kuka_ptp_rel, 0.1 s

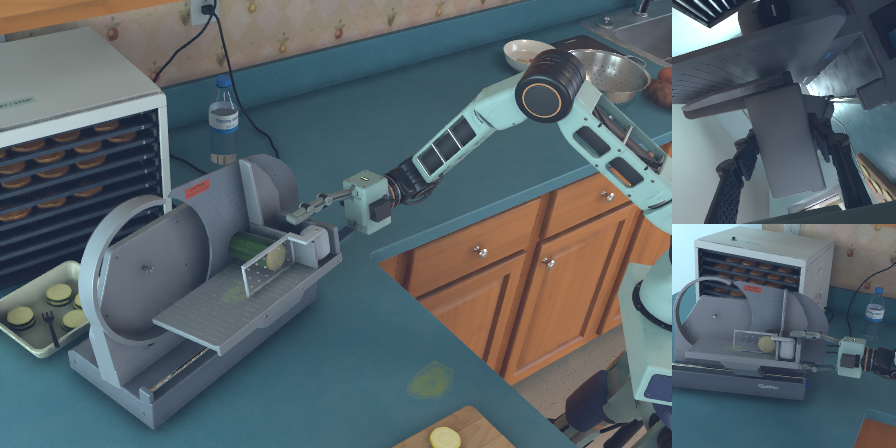R joints 11 51 -12 98 111 84 -45, 686 43 172, 63 77 -5, -21 10 -97, 65. Torso joints 405. Camera 511 1172 1069, 8 -79 -60, -98 -16 8

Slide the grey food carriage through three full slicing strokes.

PTP_REL {A1 -0.05, A2 -0.13, A3 -0.02, A4 0.18, A5 0.03, A6 -0.14, A7 0.11}
GRIP(87.6)
